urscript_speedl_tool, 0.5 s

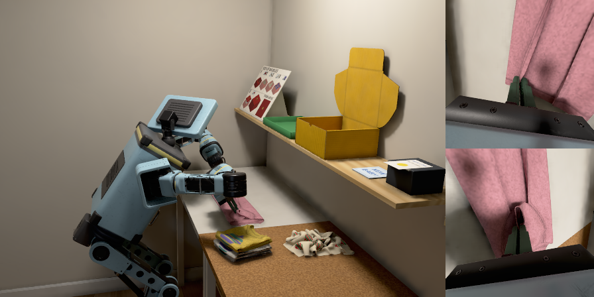R 74 807 1911, 48 87 12, 84 -50 22, 3. L 68 812 2169, 48 87 12, -84 49 -21, 5. Base. Camera 1636, 0 25 97, 100 -1 0

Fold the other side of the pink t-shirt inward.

speedl(in_tool([-0.001, -0.003, -0.002, 0.06, -0.01, 0.00]), a=5) # right
rq_move(214) # right
speedl(in_tool([0.000, 0.002, -0.002, -0.08, 0.01, 0.00]), a=5) # left
rq_move(214) # left
set_base([0.000, 0.000, 0.000])
